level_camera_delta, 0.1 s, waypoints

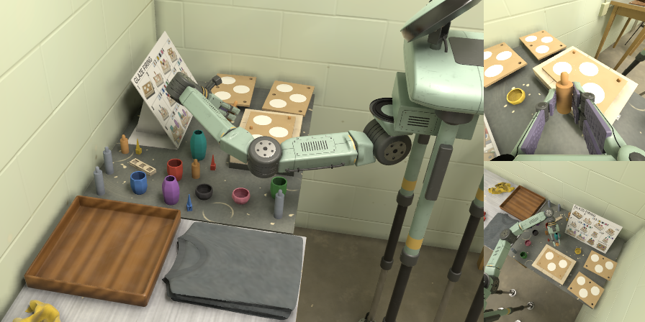R -11 992 1650, 63 62 47, 60 0 -80, 26. Base. Camera 1158, 2 59 81, 100 -3 0

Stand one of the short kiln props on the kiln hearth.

R534495479515517475492
